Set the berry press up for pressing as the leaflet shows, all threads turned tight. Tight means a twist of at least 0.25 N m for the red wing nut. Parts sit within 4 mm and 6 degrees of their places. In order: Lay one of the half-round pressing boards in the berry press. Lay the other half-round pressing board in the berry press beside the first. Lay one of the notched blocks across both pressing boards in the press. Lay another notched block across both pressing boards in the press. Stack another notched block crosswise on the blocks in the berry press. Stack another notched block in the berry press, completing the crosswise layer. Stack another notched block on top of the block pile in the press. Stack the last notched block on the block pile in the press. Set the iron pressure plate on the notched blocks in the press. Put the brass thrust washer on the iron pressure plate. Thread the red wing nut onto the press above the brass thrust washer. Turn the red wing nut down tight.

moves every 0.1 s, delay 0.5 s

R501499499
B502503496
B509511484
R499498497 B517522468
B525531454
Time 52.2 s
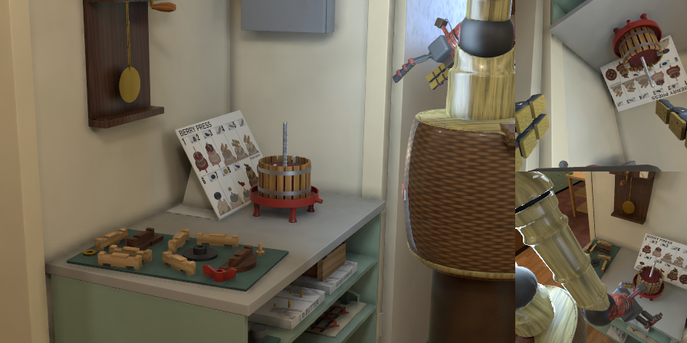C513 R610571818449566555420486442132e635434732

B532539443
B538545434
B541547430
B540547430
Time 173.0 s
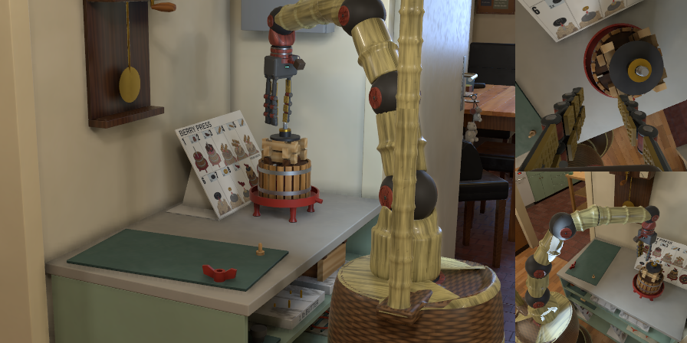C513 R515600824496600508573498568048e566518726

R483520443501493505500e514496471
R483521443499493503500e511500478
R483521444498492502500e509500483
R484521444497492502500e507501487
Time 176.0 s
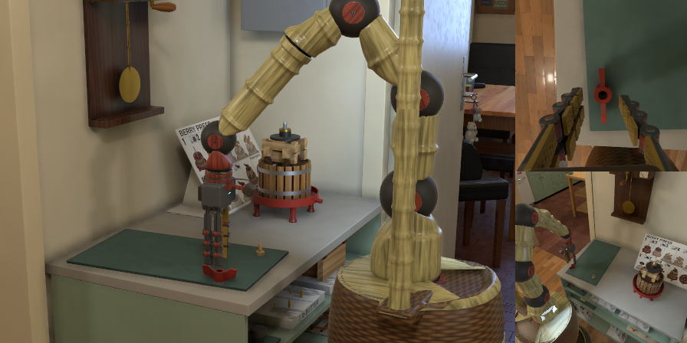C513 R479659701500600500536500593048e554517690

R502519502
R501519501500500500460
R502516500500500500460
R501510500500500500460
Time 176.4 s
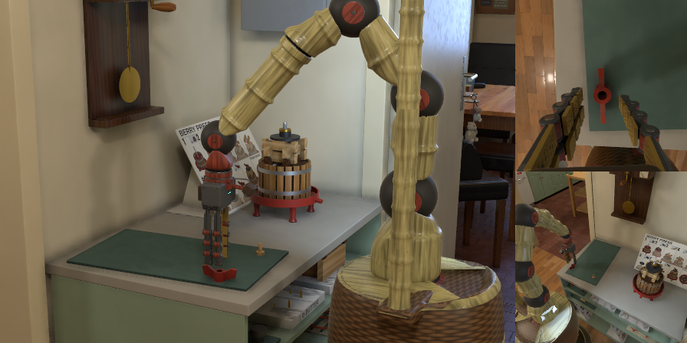C513 R479660702500600500536500593048e554518690

R501504500
R501500500
hold
R501498500500500501460
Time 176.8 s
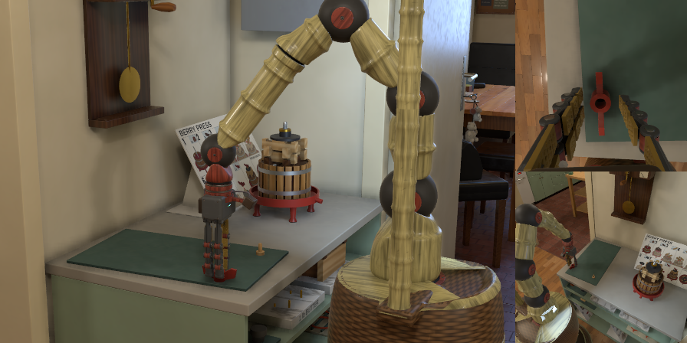C513 R479668702500600500535500594048e548521691

hold
hold
R501491500
R502483503
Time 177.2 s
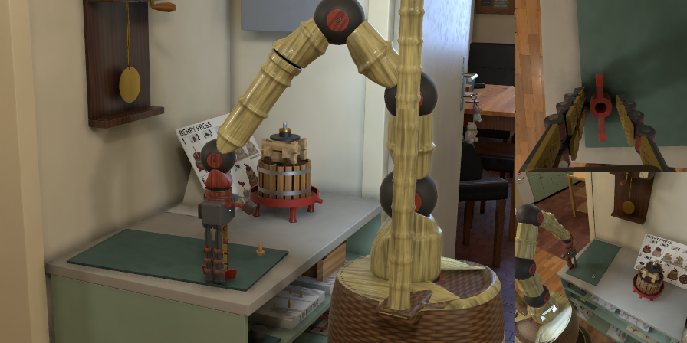C513 R479670702501600500535500594034e547521691

R506477518500502501500
R511473535500505502500
R514470548501507504500
R515467553503508506500
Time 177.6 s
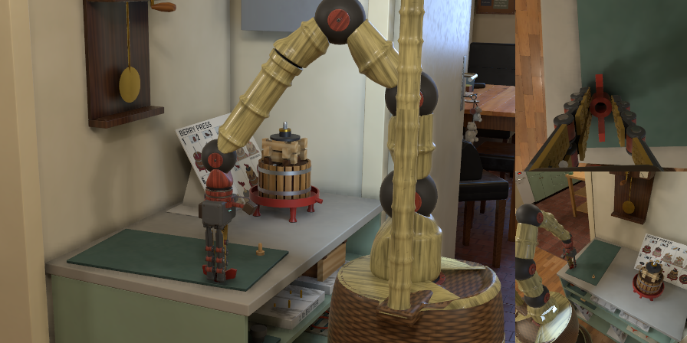C513 R479669702500600500535500594026e548521691

R515466554504508509500
R514465554506509512500
R514465554507510513500
R515465555507511512500
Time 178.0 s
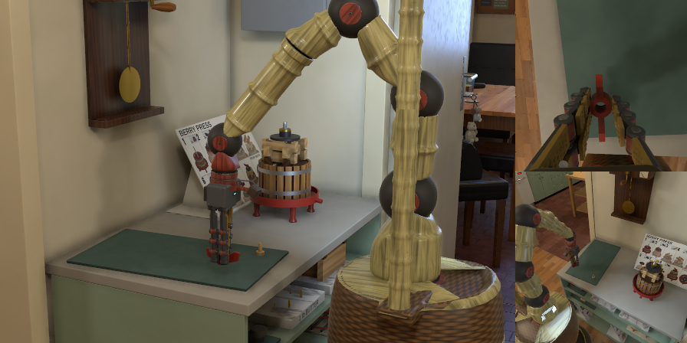C513 R482658715496600500541502591026e558517693

R514465555506511509500
R514465555505511505500
R514465555504512502500
R514465555502512500500
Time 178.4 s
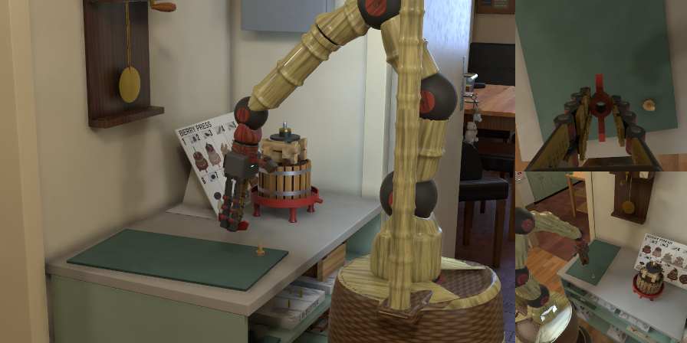C513 R488644738480598507552505585026e574513692

R515465555502512499500
R516466555502512499500
R516467555501512499500
R516468556500512499500
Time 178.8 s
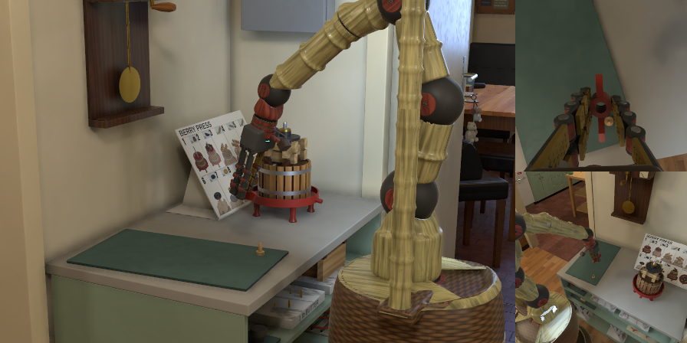C513 R493630761472595517565506576026e580511690

R516469556498512496500
R517470556495512494500
R518472557491511492500
R518474557489511491500
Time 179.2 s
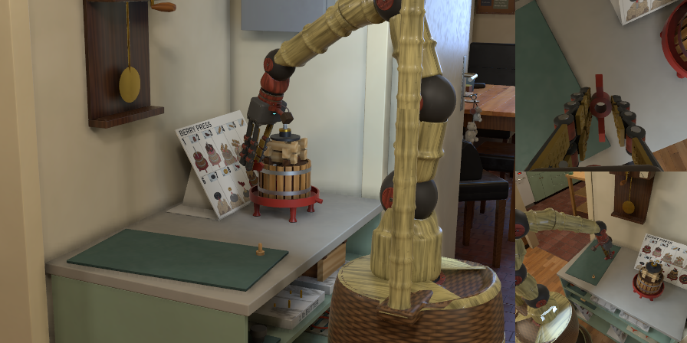C513 R500616785476595522577505564026e578510695

R519477557489510492500
R520481556491509493500
R521485552493508495500
R520490547496507497500
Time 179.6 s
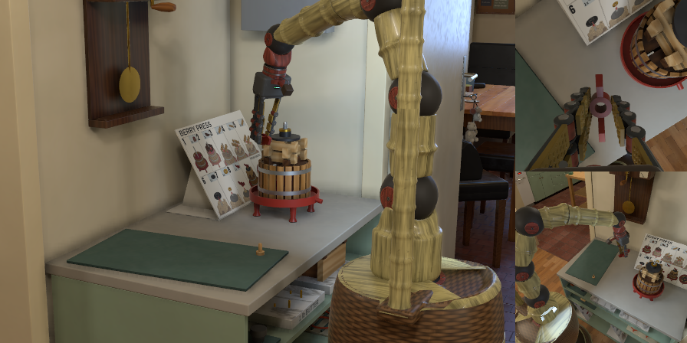C513 R506604809487598516587503550026e570513711

R517496538498505498500
R514500530500503499500
R511503521501502500500
R508504513
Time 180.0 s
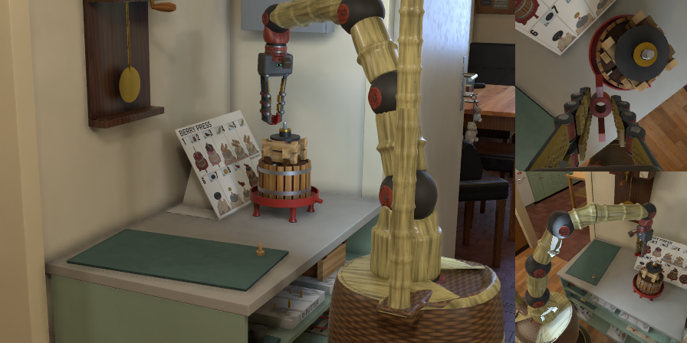C513 R514596833498600502593501538026e562523736

R504502506
hold
hold
hold
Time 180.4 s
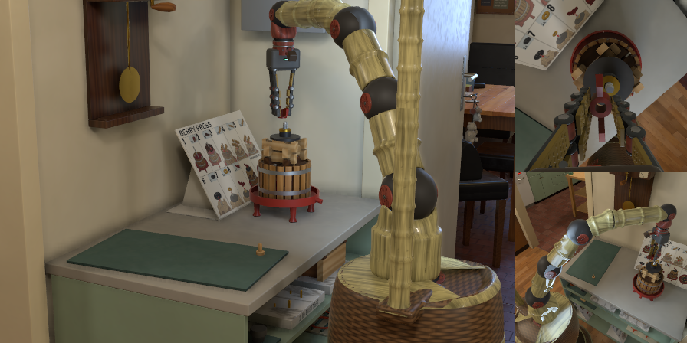C513 R520596847499600499595501533026e560531749

R501498498
hold
R501499498
R501500498
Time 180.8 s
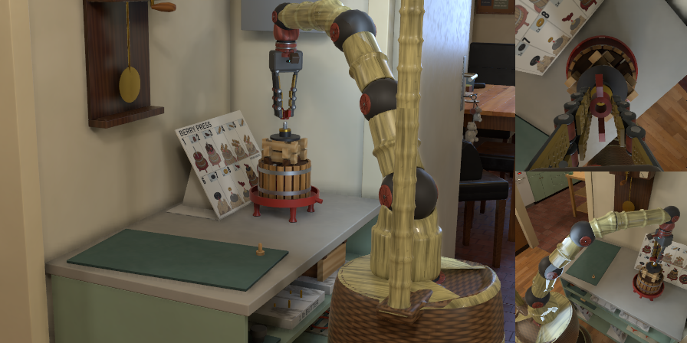C513 R521597849499600500595500532026e560532751

R502501497
R502501497500501499500
R502502498
R500502498500500500500
R500503498
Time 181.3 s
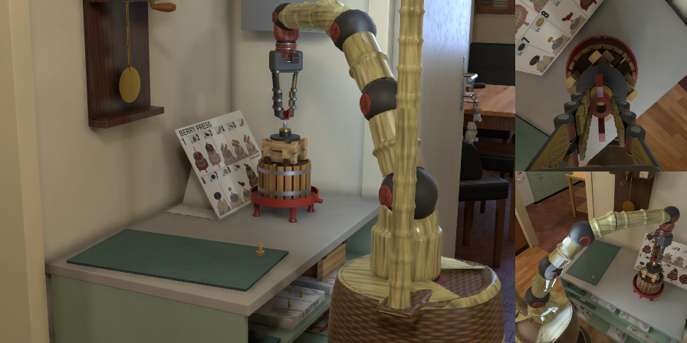C513 R522598849499600500595500532026e561532751

R501503499
R501503499
R500502498
R501501498500506500500
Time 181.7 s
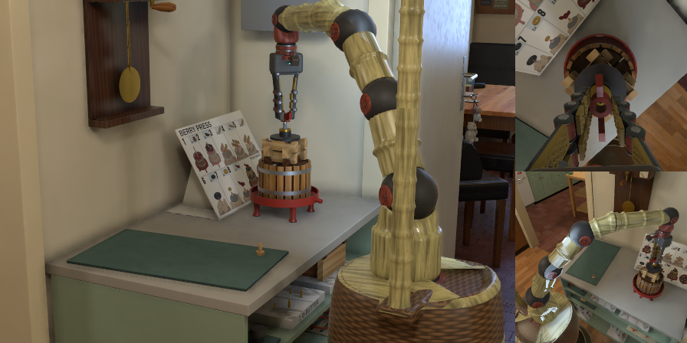C513 R522600848500600500595500532026e561532750

R501499498500517500500
R501499498500531500500
R501499498500544500500
R501499498500552500500
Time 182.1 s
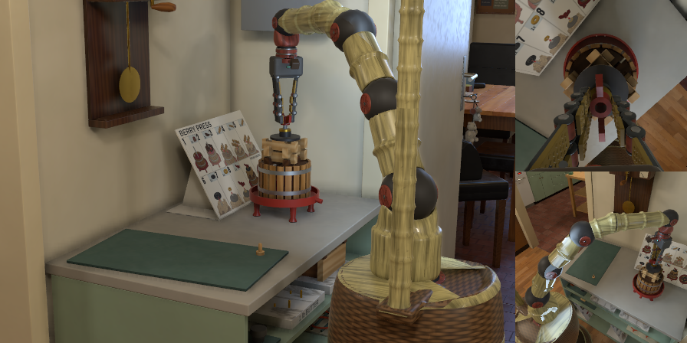C513 R522602849500600500595500532026e561532750

R501499498500554500500
R501499498500554500500
R501499498500554500500
R501499498500555500500
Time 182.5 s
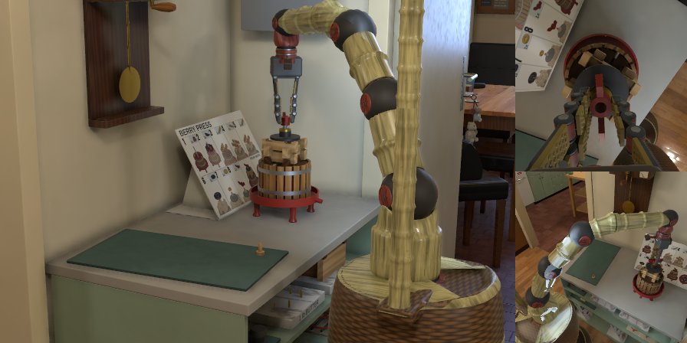C513 R522602848500600500599500489026e561532750

R500499499500555500500
R500499499500554500500
R500499499500554500500
R500499499500548500500
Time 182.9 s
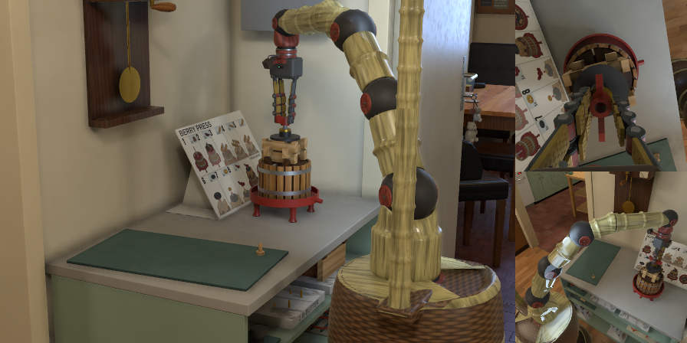C513 R522602848500600500561500421026e561532750

R501499499500538500500
R501499499500524500500
R501499499500511500500
hold
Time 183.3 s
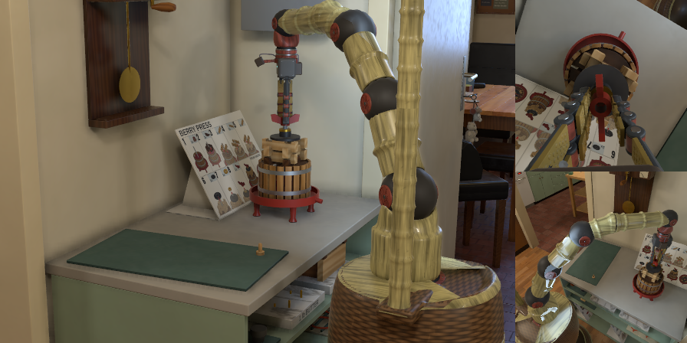C513 R522602848500600500484500401026e561532750

hold
R501500499500499500540
R501500499500499500540
R501500499500500500540
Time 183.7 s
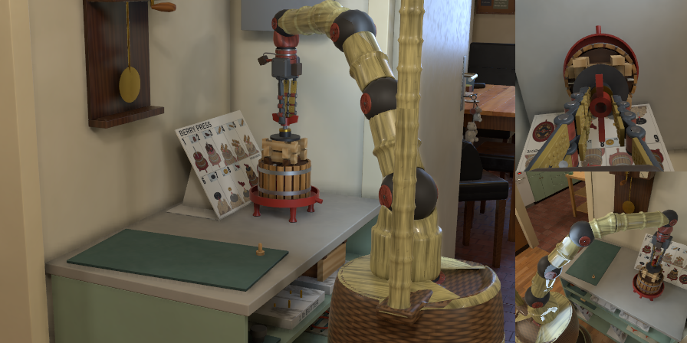C513 R522602848500600500448500415026e561532750

R501500499500500500540
R500498499500499500540
R500497498501499500540
R500497497501500500533
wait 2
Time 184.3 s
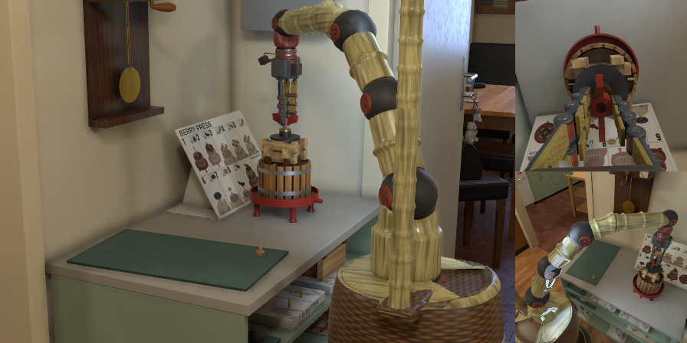C513 R522603848500600500447500415032e561532751

hold
R499498500500498500500
R493498508500492500500
R487497517500486500500
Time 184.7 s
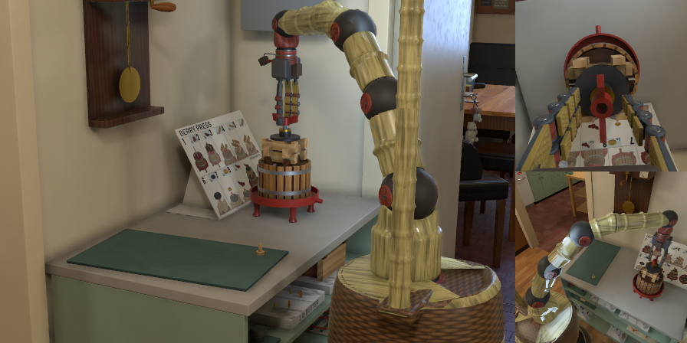C513 R522602848500600500447500415065e561532750

R488497528499483500500
R495496534500482500500
R506498532500482500500
R514498524500482500500
